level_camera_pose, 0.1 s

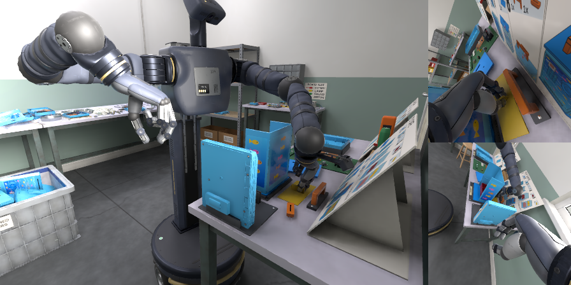R -134 128 459, 0 100 0, 95 0 31, 16, tips 15 32 124, 23 62 125, 6 63 125, -10 40 66, -21 39 59. L 288 358 648, -20 97 16, -65 -1 -76, 1, tips 15 -38 124, 24 -53 126, 6 -54 125, -10 -40 64, -21 -39 58. Base. Camera 381, 0 30 96, 100 1 0
R466532365500600500595500531016t500500500i500500500m500500500r500500500l500500500 L572590412480597516435499424001t500500500i500500500m500500500r500500500l500500500 B500500500

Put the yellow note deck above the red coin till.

Rm500501500 L572588412480597516435499424000t502484493i498509496m499507496r500500497l501500497
